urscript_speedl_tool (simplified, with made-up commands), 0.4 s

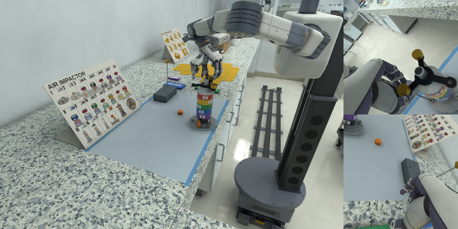R 165 454 1291, 0 100 0, -82 0 -57, 37, tips 15 11 125, 15 82 125, 6 44 74, -10 40 66, -21 39 60. L 181 334 954, 0 100 0, -73 1 68, 22, tips 15 -29 124, 24 -66 125, 5 -65 125, -10 -43 56, -22 -42 51. Base. Camera 567, 0 49 87, 100 0 0

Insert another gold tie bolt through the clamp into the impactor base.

right: speedl(in_tool([0.000, 0.000, 0.000, 0.00, 0.00, 0.00]), a=5)
right: rq_move(157)
right: set_thumb([0.000, 0.000, 0.000])
right: set_index([0.000, 0.000, 0.000])
right: set_middle([0.000, 0.000, 0.000])
right: set_ring([0.000, 0.000, 0.000])
right: set_little([0.000, 0.000, 0.000])
left: speedl(in_tool([0.003, -0.001, -0.013, -0.01, 0.00, -1.27]), a=5)
left: rq_move(168)
left: set_thumb([0.000, 0.014, 0.000])
left: set_index([0.000, -0.010, 0.000])
left: set_middle([0.001, -0.013, 0.001])
left: set_ring([0.002, 0.005, 0.013])
left: set_little([0.000, 0.002, 0.009])
set_base([0.000, 0.000, 0.000])
